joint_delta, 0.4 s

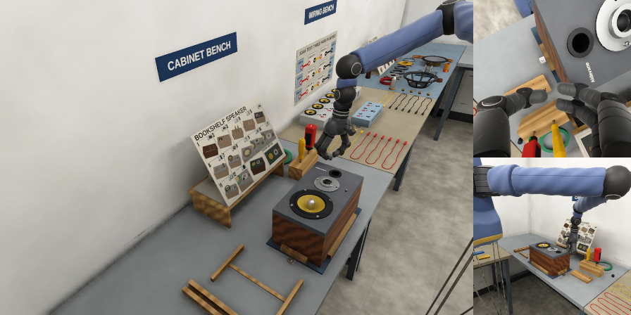R joints 91 73 -109 121 -66 -7 87, 575 -434 189, 5 13 -99, 66 74 13, 14, tips 0 -19 158, 15 17 160, -15 17 160. Torso joints 895. Base. Camera 437 629 890, 40 -73 -56, -90 -44 -6

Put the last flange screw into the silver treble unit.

R482536472433507484402500t500500500i500500500m500499500 B500500500
